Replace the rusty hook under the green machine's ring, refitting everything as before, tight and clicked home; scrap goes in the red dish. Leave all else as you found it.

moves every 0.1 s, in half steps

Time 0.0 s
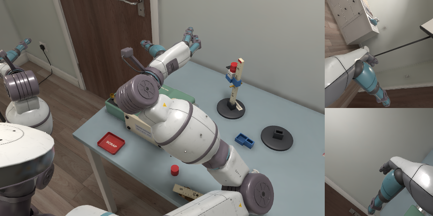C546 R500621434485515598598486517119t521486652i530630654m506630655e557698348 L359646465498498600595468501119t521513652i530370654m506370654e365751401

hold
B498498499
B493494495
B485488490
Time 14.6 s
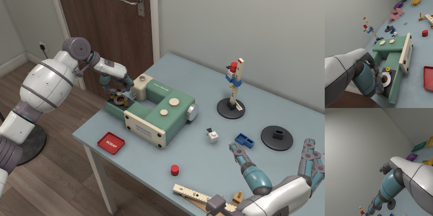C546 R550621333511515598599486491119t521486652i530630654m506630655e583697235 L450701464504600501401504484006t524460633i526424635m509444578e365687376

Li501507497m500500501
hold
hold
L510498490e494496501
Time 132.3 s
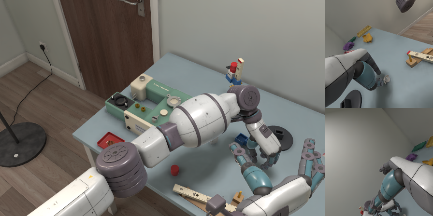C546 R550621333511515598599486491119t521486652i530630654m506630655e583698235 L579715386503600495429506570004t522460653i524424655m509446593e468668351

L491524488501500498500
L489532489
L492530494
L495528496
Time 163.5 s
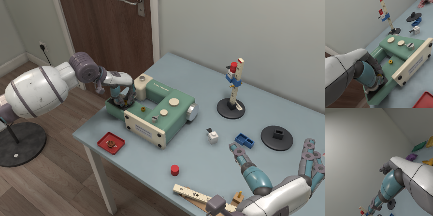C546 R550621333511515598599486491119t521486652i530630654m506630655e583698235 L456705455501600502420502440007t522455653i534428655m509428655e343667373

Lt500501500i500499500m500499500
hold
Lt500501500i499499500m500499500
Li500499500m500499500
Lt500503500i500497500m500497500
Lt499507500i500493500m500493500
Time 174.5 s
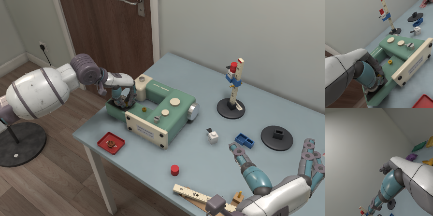C546 R550621333511515598599486491119t521486652i530630654m506630655e583698235 L457706454501600502421502438005t522456653i534433654m509430654e343667373

L502500501498526499500
L502498501498530499500
L503500500501534498500e514500505
L503500500501536498500
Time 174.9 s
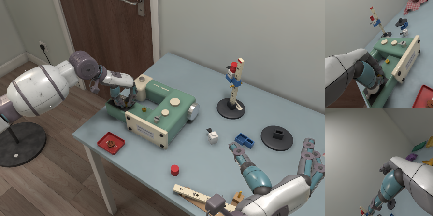C546 R550621333511515598599486491119t521486652i530630654m506630655e583698235 L457706454502600502409503459004t524456653i535432654m509431654e345668373

L503498500500534500500
L504500498500534500500
L504500498500534500500
L504500498498532499500
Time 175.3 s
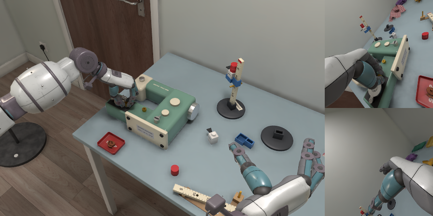C546 R550621333511515598599486491119t521486652i530630654m506630655e583698235 L457706454502600501402503478004t526456653i535431654m509431653e349669375

L504500498498526499500
L504500498500516500500
Lt496475490i496513495
hold
hold
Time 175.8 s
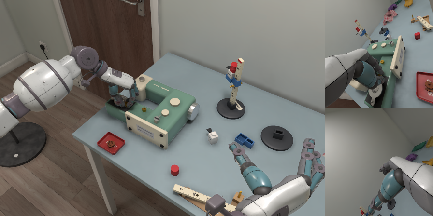C546 R550621333511515598599486491119t521486652i530630654m506630655e583698235 L457706454503600501401503490004t527456653i534431654m509432653e353670376

L502498497t497487496i499507498m500505498
L502496497t501500500i501501500m500501500
Lt500501500i501500500m500499500
L502496497
L502494497t499500499i499499499m500498499
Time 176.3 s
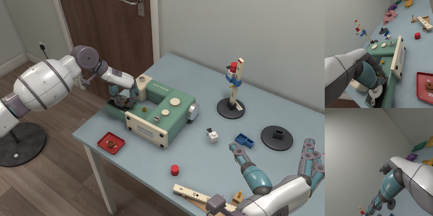C546 R550621333511515598599486491119t521486652i530630654m506630655e583698235 L458706454503600501400503490007t528458653i535430655m509431654e353670376

L502492497
L501484498t499504500i500494500m500494500
L500476500t496509500i500490500m500488501
L500470500t495508500m500490501
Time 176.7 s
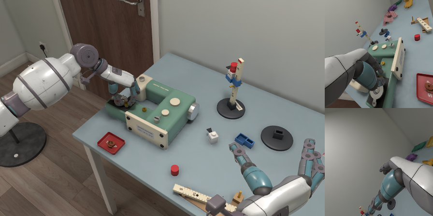C546 R550621333511515598599486491119t521486652i530630654m506630655e583698235 L458702454503600501400503491017t527462653i534425654m509424653e353669376

L500472500t496503500i499494500e503484502
L500484500t497500501e502488501
Le502496501
Lt499499500
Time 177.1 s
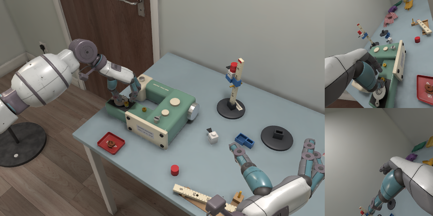C546 R550621333511515598599486491119t521486652i530630654m506630655e583698235 L458699454503600501400503491027t522466653i534419654m509419654e354667376

hold
Lm500500501
L504500498500496500500
L508502496500490500500
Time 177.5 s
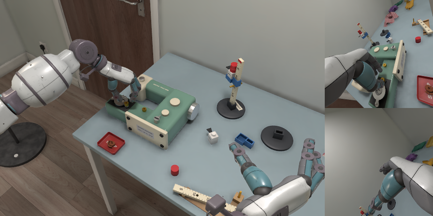C546 R550621333511515598599486491119t521486652i530630654m506630655e583698235 L458699454503600501401503490026t522465653i533419654m509418655e353667376

L516504495500480500500
L523506493500472500500
L526506490500468500500
L529506489500466500500
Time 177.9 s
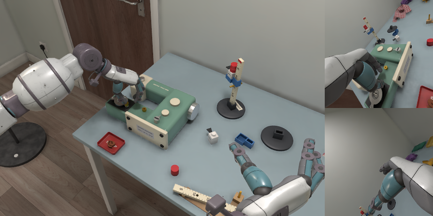C546 R550621333511515598599486491119t521486652i530630654m506630655e583698235 L463700452502600501405502469026t522465653i533419654m509419655e352667376

L529506489500466500500e490488497
L530508490500466500500
L529506489501464498500
L530508490501464498500
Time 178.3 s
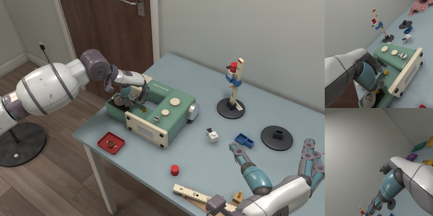C546 R550621333511515598599486491119t521486652i530630654m506630655e583698235 L469702450502600501416502446026t522465653i533419654m509419655e351665376

L527508491500468500500
L526506490500472500500
L519506492500478500500
L511504496500484500500
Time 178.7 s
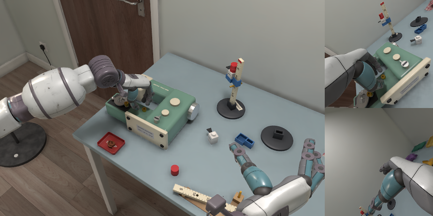C546 R551621333511515598599486491119t521486652i530630654m506630655e583698235 L473703448502600501427502432026t522465653i533419654m509419655e353665376

hold
L501500498
hold
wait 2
L506512502502500501500
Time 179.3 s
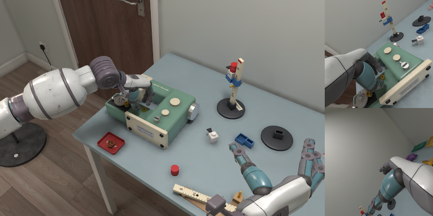C546 R550621333511515598599486491119t521486652i530630654m506630655e583698235 L474703448502600501429502430026t522465653i533419654m509419655e354665377

L513524503
L513532500
L507528501
L502516501
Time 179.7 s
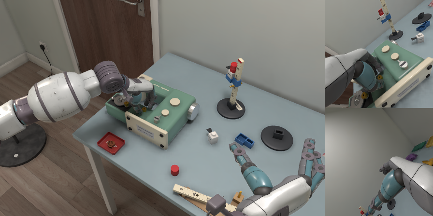C546 R551621333511515598599486491119t521486652i530630654m506630655e583698235 L476708448501600502429502430026t522465653i533419654m509419655e355667377

hold
hold
Lt500499500m500503499
Lt500496500i500503500m500506499
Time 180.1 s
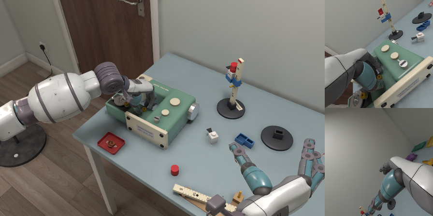C546 R550621333511515598599486491119t521486652i530630654m506630655e583698235 L476709449501600502429502430025t522465653i533419654m509420654e355668377

hold
Lt499496500i500503500m500504500
Lt499496500i500504500m500504500
Lt500496500m500504500
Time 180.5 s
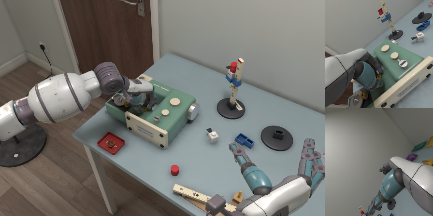C546 R550621333511515598599486491119t521486652i530630654m506630655e583698235 L476709449501600502429502429014t521460653i533423654m509426654e355668377

Lt500496500i500504500m500504500
Lt500501500i500504500m500499500
Li500504500
Li500504500
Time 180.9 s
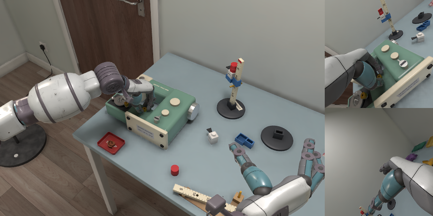C546 R550621333511515598599486491119t521486652i530630654m506630655e583698235 L476709449501600502429502429012t521460653i534428654m509426654e355668377

Li500504500
Li500504500
Lt500499500i500499500
Lt501494499i500500499m500501500
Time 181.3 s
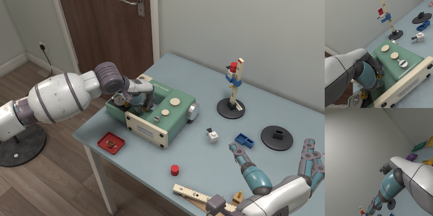C546 R550621333511515598599486491119t521486652i530630654m506630655e583698235 L476709449501600502429502429012t521460653i534430655m509426654e355668377

Li499501499m500502499
hold
Lt500495499i499503500m500503499
Lt500494498i500504499
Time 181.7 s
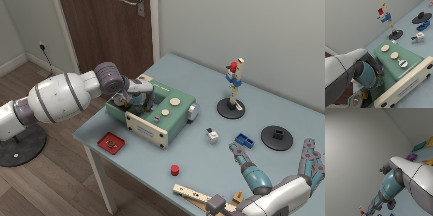C546 R550621333511515598599486491119t521486652i530630654m506630655e583698235 L476709449501600502429502429009t522457653i533430655m509427654e355668377

Lm500503499
Lt500493498i500504499m500504499
Li499504499
L500498500t501492498
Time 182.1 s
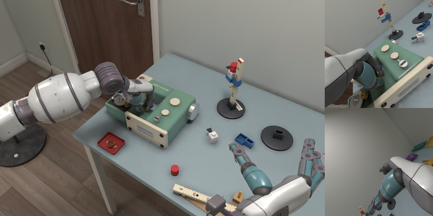C546 R550621333511515598599486491119t521486652i530630654m506630655e583698235 L476709449501600502429502429007t521457653i534431654m509427654e355668377

L500486500m500505498e500490500
L497472500500498500500e496480499
L485460506500494500500
L469462514500488500500
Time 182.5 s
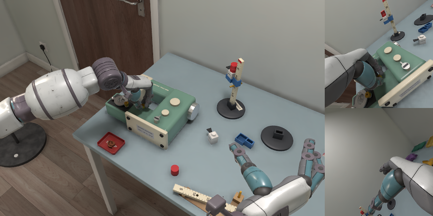C546 R551621333511515598599486491119t521486652i530630654m506630655e583698235 L474703449501600502431503427007t522457653i534431654m509427654e355665377

L453474524500478500500
L440490529500470500500
L431500533500466500500
L430502534500464500500
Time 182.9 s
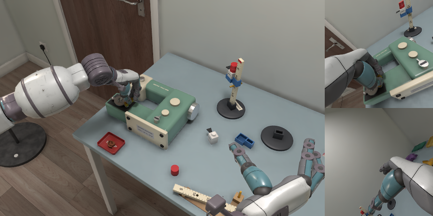C546 R550621333511515598599486491119t521486652i530630654m506630655e583698235 L461701456501600502448503414007t522457653i534431654m509427654e349664375

L429502536500464503500t500491497i499505498m499505498e473492489
L430502534500466503500t500490497e475488490
L433502531502468501500
L440504529502472501500t501490497
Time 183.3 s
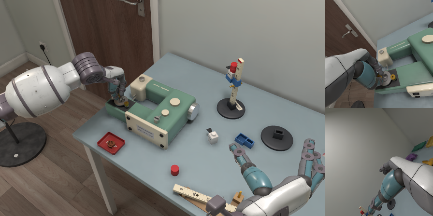C546 R550621333511515598599486491119t521486652i530630654m506630655e583698235 L447702463500600503471503404007t521457653i534432654m509427654e343662373

L456500524502478501500m500506498
L471502515499486502500
L486502505499492502500
L496500502
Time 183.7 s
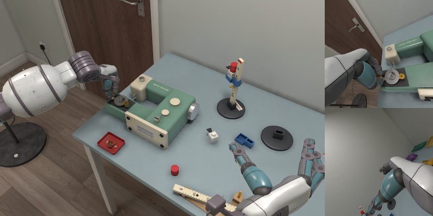C546 R550621333511515598599486491119t521486652i530630654m506630655e583698235 L442702465500600502480502402007t521457653i534432654m509427654e342663372

hold
hold
hold
L500504497504502501500
L501506496510502500500
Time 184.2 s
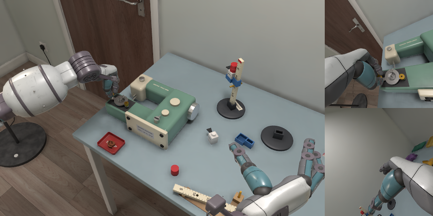C546 R550621333511515598599486491119t521486652i530630654m506630655e583698235 L442702465499600503479503402007t521457653i534432654m509427655e342663372

L501508496
L502508497
L503510500502500501500
L502510501
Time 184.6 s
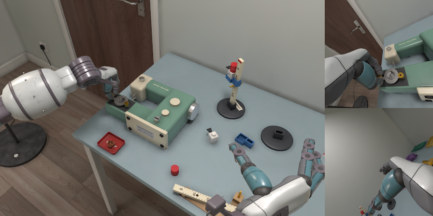C546 R550621333511515598599486491119t521486652i530630654m506630655e583698235 L442704465499600507479507403007t521457653i534432654m509427655e340664372

L500510500
L498512499500502500500
L499510502500514500500
L499504502501530498500
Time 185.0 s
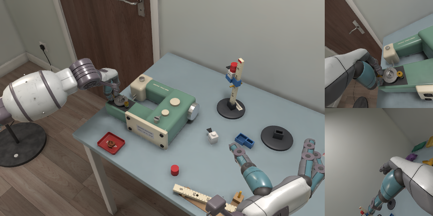C546 R550621333511515598599486491119t521486652i530630654m506630655e583698235 L442705465499600508475507403007t522457653i533432654m509428654e340664371

L499502502500538497500
L498502503498536499500e482494491
L499502504500524500500
hold
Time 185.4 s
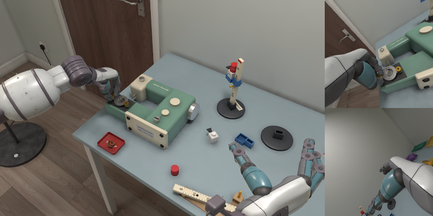C546 R550621333511515598599486491119t521486652i530630654m506630655e583698235 L442705465501600508455507411007t522458653i533432654m509429654e337664370

hold
hold
L500502500
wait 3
L500502503t499493498i500502499m500502498
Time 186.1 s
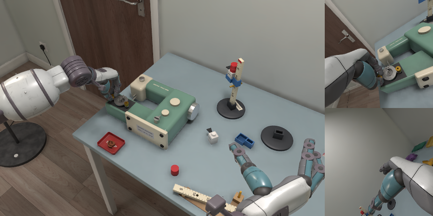C546 R550621333511515598599486491119t521486652i530630654m506630655e583698235 L442705465501600508453508412007t522458653i533432654m509429654e336664370

Lt500499500i500501500m500501500
Lt500501500i500499500m500499500
hold
Lt500501500i500499500m500499500
Li500498500m500498500
Lt500503500i500495500m500495500
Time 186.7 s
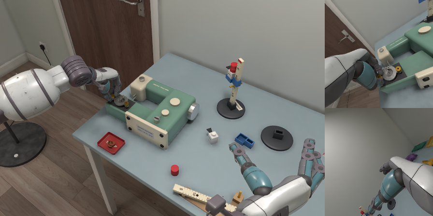C546 R550621333511515598599486491119t521486652i530630654m506630655e583698235 L442705465501600508453508412011t522461653i534431654m509427654e336664370

L500500500t500505499i500491500m500494500
Lt499505500
Lt499502500
L509498502497496500500t500499501i500498501
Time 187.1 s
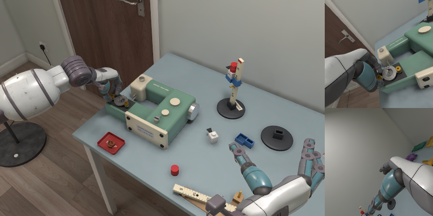C546 R550621333511515598599486491119t521486652i530630654m506630655e583698235 L442705465501600508453508412023t521465653i534422654m509422654e336664370

L528496506493486499500
L526496512490482500500t500498500
L480498525
L441500520
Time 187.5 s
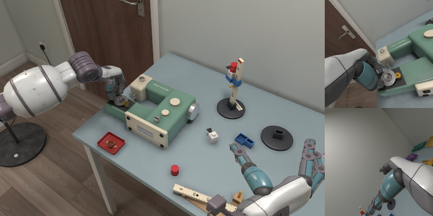C546 R551621333511515598599486491119t521486652i530630654m506630655e583698235 L445705467501600502461503408025t524466654i534421655m509421654e342664372

L438500492500498500500
L476500466t496496499
L536500457t499499500e498494499
L569502470i499507498
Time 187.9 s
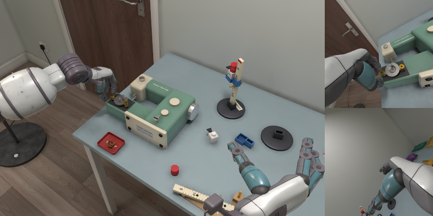C546 R550621333511515598599486491119t521486652i530630654m506630655e583698235 L437704464501600503462503407025t521463653i534414656m509421654e336663370

L562500505t501500500i499507498
L519502535i500501500m500502500
L463502545
L434502527
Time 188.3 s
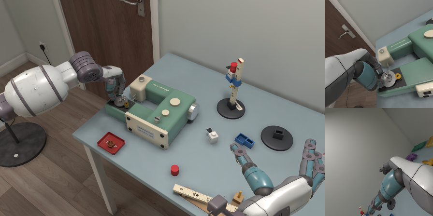C546 R551621333511515598599486491119t521486652i530630654m506630655e583698235 L445705467501600502461502408023t527465654i534421655m509421655e342664372

L438500495
L477500467t494497500
L534500456t499499500e494492498
L567502469i499507498
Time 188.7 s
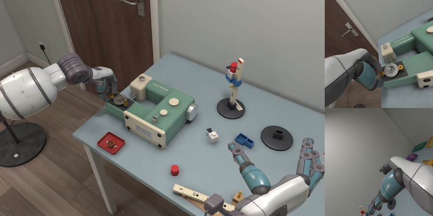C546 R550621333511515598599486491119t521486652i530630654m506630655e583698235 L439705463501600503462503408024t521463654i534415656m509421655e336663370

L560502504i499508498
L524500534i500502499
L463502545i500498501
L434502527
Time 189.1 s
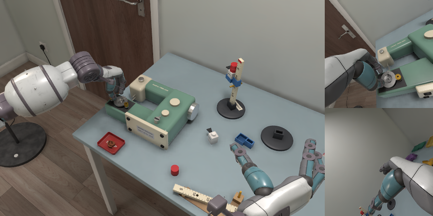C546 R551621333511515598599486491119t521486652i530630654m506630655e583698236 L446705466501600502461502408021t523463654i533423654m509421655e342664373

L436502494
L476502466t493497499
L534500456t498499500e497496498
L566502470t500500499i499508498e530496513
